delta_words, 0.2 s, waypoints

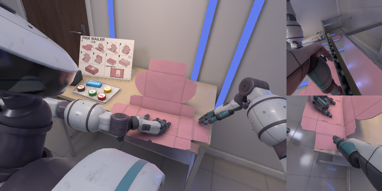R 433 606 576, 23 93 -29, -69 37 62, 37, tips 73 128 91, 37 178 119, 4 192 123. L 108 630 659, 43 33 84, -89 1 45, 74, tips 22 8 152, 24 -118 156, 8 -55 93. Base. Camera 1445, 2 58 82, 100 -4 0

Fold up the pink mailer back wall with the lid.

R right 1 down 2 near 12 tipnear 1 close 2t500500500i500502498m503497504 L left 1 down 6 away 1 cw 3 close 4t504498500i503502500m500500500 B500500500
